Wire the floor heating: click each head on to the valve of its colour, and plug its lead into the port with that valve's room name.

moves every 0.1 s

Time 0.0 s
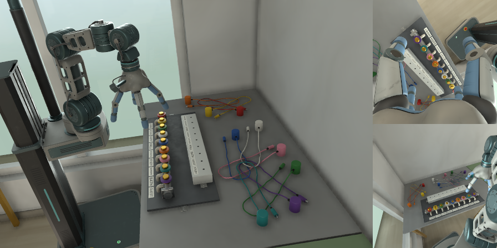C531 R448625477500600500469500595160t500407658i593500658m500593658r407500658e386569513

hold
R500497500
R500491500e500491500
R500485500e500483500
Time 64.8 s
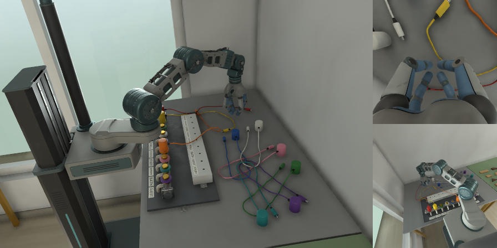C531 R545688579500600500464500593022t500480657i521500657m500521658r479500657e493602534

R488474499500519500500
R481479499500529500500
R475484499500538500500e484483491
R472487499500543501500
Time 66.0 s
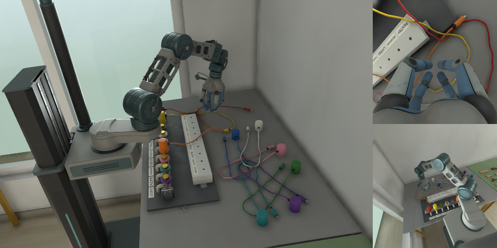C531 R513681577479598494597522514022t500480657i521500657m500521658r479500657e484586532

R476509499488543506500
R479512499488539504500
R485512499491529502500
R491510499494519501500
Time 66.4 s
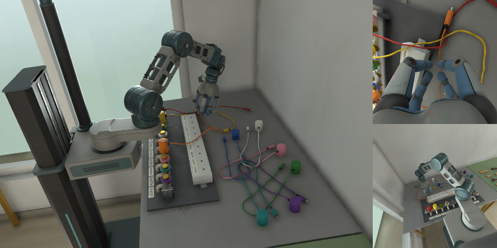C531 R505685576471595492590524463022t500480657i521500657m500521658r479500657e484585536

R496506499497510500500
R499502500
hold
hold
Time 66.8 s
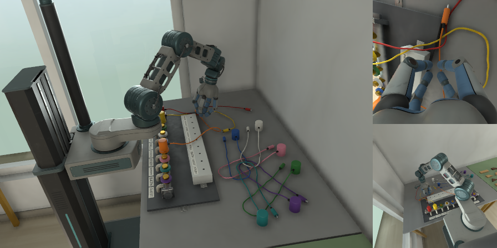C531 R504686576471595492588523458022t500480657i521500657m500521658r479500657e484585536

R500501500503500500500
R500502499506500499500
R500503498511500498500e499496479
R500504497515501498500
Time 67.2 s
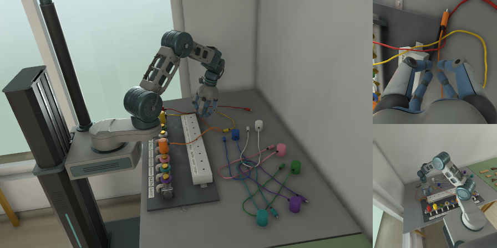C531 R504687576472596502588527461022t500480657i521500657m500521658r479500657e484584532

R500505496517501498500
R500506497518501497500
R500506498518501497500
R500505497517502498500
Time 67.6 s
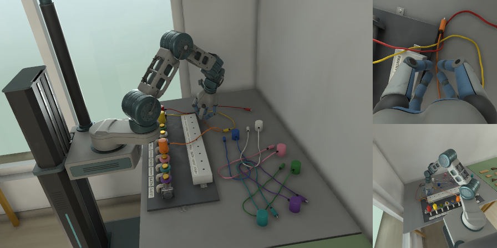C531 R504690576475593527588533467022t500480657i521500657m500521658r479500657e484582521

R500506497515502498500
R500508498512501498500
R500510499508500499500
R500512499504500499500
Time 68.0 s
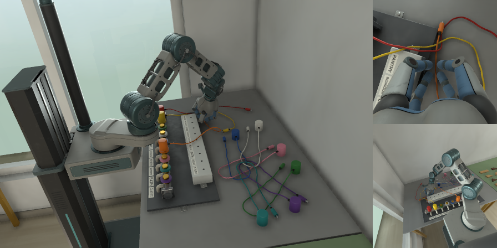C531 R504693575477588541589536471022t500480657i521500657m500521658r479500657e486583515

R500511500
R499507500
R499504500
Rt500498501
R498502500
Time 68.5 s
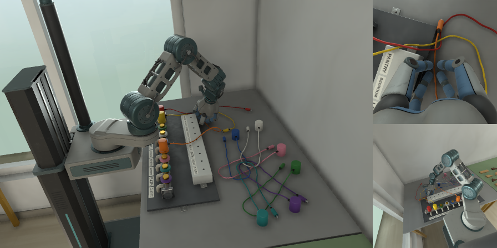C531 R505696575478588542589536471020t500481657i521500657m500520657r479500657e488585515

Rt500497501
Rt500503500i496500500m500496500r505500500
R498503500t500504500
R498504500t500504500i496500500m500496500r505500500
Rt500504500i496500500m500496500r505500500
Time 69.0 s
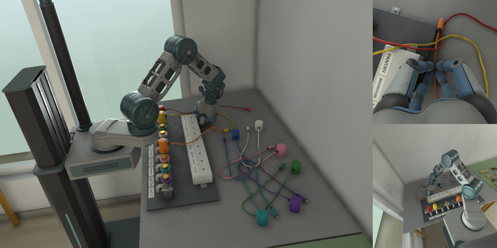C531 R504696575478588542589536471011t500485657i517500657m500515657r485500657e488585516

Rt500504500i496500500m500497501r504500500
Rt500504500i496500500m500497501r504500500
Rt500504500i495500500m500496500r505500500
Rt500504500i495500500m500495500r505500500
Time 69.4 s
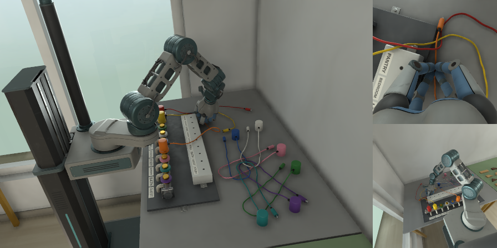C531 R504696575478588542589536471005t500489658i513500658m500513658r487500658e488585516

Rt500505500i495500500m500499500r506500500
R500502498t500506500i494500500r507500499
R501501495t500507499i493500499m500500499r503500499
R503499490t500509498i491500498
